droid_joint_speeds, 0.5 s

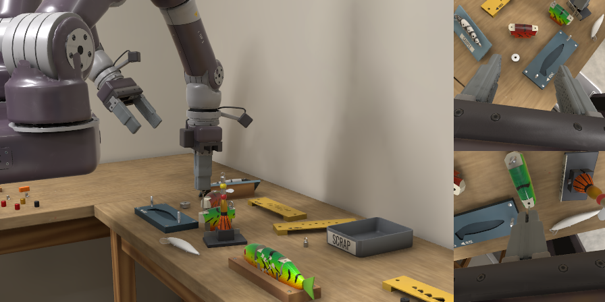R joints -39 48 22 76 3 36 -141, 408 103 104, -5 0 -100, -6 -100 0, 2. L joints 53 27 31 99 55 55 26, 370 353 200, 41 -57 -71, -82 -58 -1, 71. Torso joints 858. Base. Camera -142 -1259 446, 40 90 -18, 91 -41 -3

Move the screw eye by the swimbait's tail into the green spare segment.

[0.00, 0.03, 0.01, -0.02, 0.00, -0.02, 0.00, 1.00, 0.00, 0.00, 0.00, 0.00, 0.00, 0.00, 0.00, 0.24, 0.000, 0.000, 0.000, 0.000]
